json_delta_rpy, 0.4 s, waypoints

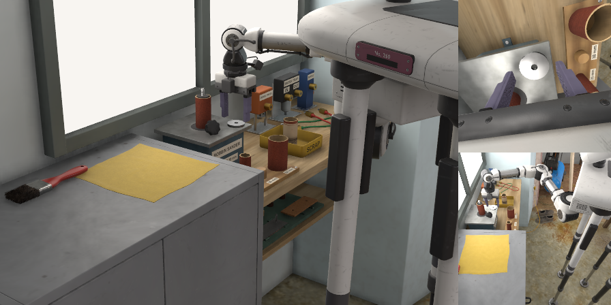R 770 -13 156, -1 -1 -100, -94 -35 1, 66. Base. Camera -844 1050 815, 78 -50 -37, -54 -84 0

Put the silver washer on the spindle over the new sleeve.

{"arm": {"position": {"x": 0.9, "y": -0.7, "z": -15.9}}, "base": {"forward": -0.1, "left": 0.0, "turn_left": 0.0}}
